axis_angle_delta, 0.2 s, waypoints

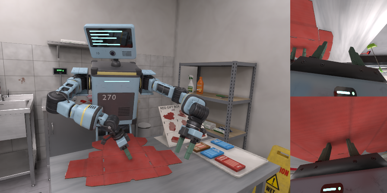R 450 22 18, -2 44 -90, -100 -5 0, 48. L 659 229 109, 12 -43 -89, 99 4 12, 70. Base. Camera 1286 -147 480, -94 29 -16, 29 96 3

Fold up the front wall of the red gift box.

right position: 0.0 -0.1 -1.8; rotation: -0.99 0.16 0.01 0.8; gripper: 5.0
left position: -0.1 -0.8 -0.5; rotation: 0.91 0.31 -0.27 1.9; gripper: 7.5
base: 0.0 0.0 0.0
